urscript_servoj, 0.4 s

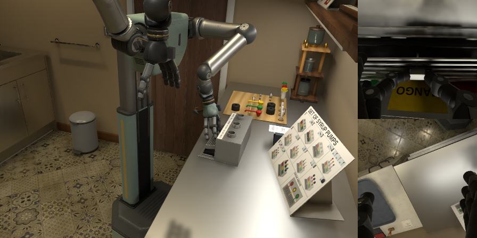R joints -10 140 6 94 -76 48 18, 449 -500 1319, 0 0 -100, 0 100 0, 126, tips 0 -75 145, 23 74 147, 0 74 147, -23 74 147. L joints 96 0 -125 118 -67 -31 124, 416 17 938, 39 1 -92, -12 99 -4, 18, tips 0 19 144, 23 -78 145, 0 -17 146, -23 -79 145. Torso joints 857. Base. Camera 966 -1146 1626, -50 74 -44, 82 57 3
servoj([-0.1719, 2.4364, 0.1018, 1.6475, -1.3248, 0.8333, 0.3130]) # right
rq_move(0) # right
set_thumb([0.000, -0.075, 0.145]) # right
set_index([0.023, 0.074, 0.147]) # right
set_middle([0.000, 0.074, 0.147]) # right
set_ring([-0.023, 0.074, 0.147]) # right
servoj([1.6696, 0.0076, -2.1817, 2.0680, -1.1696, -0.5494, 2.1716]) # left
rq_move(218) # left
set_thumb([0.000, 0.019, 0.144]) # left
set_index([0.023, -0.078, 0.145]) # left
set_middle([0.000, -0.017, 0.146]) # left
set_ring([-0.023, -0.079, 0.145]) # left
set_torso([0.857])
set_base([0.000, 0.000, 0.0000])

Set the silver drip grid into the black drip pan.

servoj([-0.1718, 2.4361, 0.1010, 1.6471, -1.3247, 0.8332, 0.3122]) # right
servoj([1.6593, -0.0053, -2.1892, 2.0551, -1.1872, -0.5440, 2.1846]) # left
rq_move(247) # left
set_thumb([0.000, 0.004, 0.139]) # left
set_middle([0.000, 0.004, 0.137]) # left
set_ring([-0.023, -0.078, 0.145]) # left
set_base([0.000, 0.000, -0.0002])
